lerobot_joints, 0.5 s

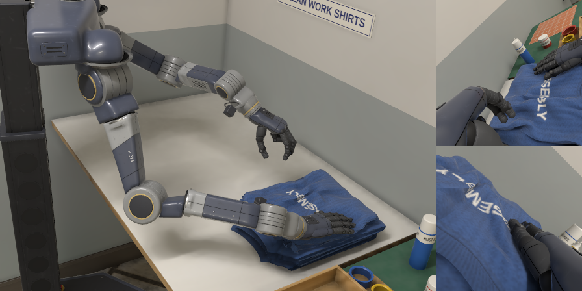R joints 58 33 -35 58 69 -47 -63, 596 -426 820, 37 8 -92, 90 20 38, 30, tips 56 104 75, 27 144 97, 4 154 102, -18 145 98, -39 123 85. L joints -8 64 -67 69 29 -57 37, 555 -196 971, 18 -13 -98, -77 59 -22, 43, tips 15 -19 124, 23 -77 125, 6 -78 125, -10 -40 66, -21 -39 59. Torso joints 608. Base. Camera -52 -1373 1692, 30 83 -47, 95 -31 7
{"right_j1.pos": 57.8, "right_j2.pos": 33.2, "right_j3.pos": -35.5, "right_j4.pos": 58.3, "right_j5.pos": 68.8, "right_j6.pos": -46.8, "right_j7.pos": -63.1, "right_grip.pos": 31, "right_thumb_x.pos": 55.5, "right_thumb_y.pos": 103.7, "right_thumb_z.pos": 74.8, "right_index_x.pos": 26.9, "right_index_y.pos": 143.7, "right_index_z.pos": 96.7, "right_middle_x.pos": 4.4, "right_middle_y.pos": 153.6, "right_middle_z.pos": 101.9, "right_ring_x.pos": -17.7, "right_ring_y.pos": 145.1, "right_ring_z.pos": 97.7, "right_little_x.pos": -39.5, "right_little_y.pos": 122.7, "right_little_z.pos": 85.2, "left_j1.pos": -7.9, "left_j2.pos": 63.6, "left_j3.pos": -67.1, "left_j4.pos": 68.8, "left_j5.pos": 28.8, "left_j6.pos": -57.2, "left_j7.pos": 37.1, "left_grip.pos": 45, "left_thumb_x.pos": 15.2, "left_thumb_y.pos": -19.0, "left_thumb_z.pos": 124.3, "left_index_x.pos": 23.4, "left_index_y.pos": -77.0, "left_index_z.pos": 125.3, "left_middle_x.pos": 6.4, "left_middle_y.pos": -77.8, "left_middle_z.pos": 124.8, "left_ring_x.pos": -9.7, "left_ring_y.pos": -39.9, "left_ring_z.pos": 65.7, "left_little_x.pos": -21.3, "left_little_y.pos": -39.1, "left_little_z.pos": 59.2, "t1.pos": 608.0, "forward.pos": 0.0, "left.pos": 0.0, "turn_left.pos": 0.0}

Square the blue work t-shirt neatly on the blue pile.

{"right_j1.pos": 57.4, "right_j2.pos": 33.8, "right_j3.pos": -36.0, "right_j4.pos": 57.5, "right_j5.pos": 67.5, "right_j6.pos": -47.2, "right_j7.pos": -61.8, "right_grip.pos": 16, "right_thumb_x.pos": 55.5, "right_thumb_y.pos": 103.7, "right_thumb_z.pos": 74.7, "right_index_x.pos": 27.1, "right_index_y.pos": 138.4, "right_index_z.pos": 102.6, "right_middle_x.pos": 3.7, "right_middle_y.pos": 150.2, "right_middle_z.pos": 105.3, "right_ring_x.pos": -17.4, "right_ring_y.pos": 143.2, "right_ring_z.pos": 98.9, "right_little_x.pos": -39.4, "right_little_y.pos": 122.7, "right_little_z.pos": 85.2, "left_j1.pos": -7.8, "left_j2.pos": 64.4, "left_j3.pos": -66.1, "left_j4.pos": 59.4, "left_j5.pos": 40.6, "left_j6.pos": -46.4, "left_j7.pos": 20.3, "left_grip.pos": 38, "left_thumb_x.pos": 15.1, "left_thumb_y.pos": -20.8, "left_thumb_z.pos": 124.4, "left_index_x.pos": 23.9, "left_index_y.pos": -73.4, "left_index_z.pos": 125.2, "left_middle_x.pos": 6.4, "left_middle_y.pos": -73.6, "left_middle_z.pos": 125.9, "left_ring_x.pos": -9.6, "left_ring_y.pos": -39.5, "left_ring_z.pos": 66.1, "left_little_x.pos": -21.4, "left_little_y.pos": -38.8, "left_little_z.pos": 60.3, "t1.pos": 607.7, "forward.pos": 0.0, "left.pos": 0.0, "turn_left.pos": 0.0}
